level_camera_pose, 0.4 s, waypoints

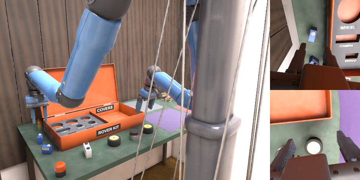R 54 370 1062, -21 96 21, 72 0 70, 94. L -457 370 889, 0 100 0, 90 0 43, 40. Base. Camera 492, 0 24 97, 100 -1 0
R514593515479596521572500570094 L386592472500600500590500543040 B500500500

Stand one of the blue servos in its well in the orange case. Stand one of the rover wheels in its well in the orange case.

R522599501474593527572500570094 L383597472500600500593500535040
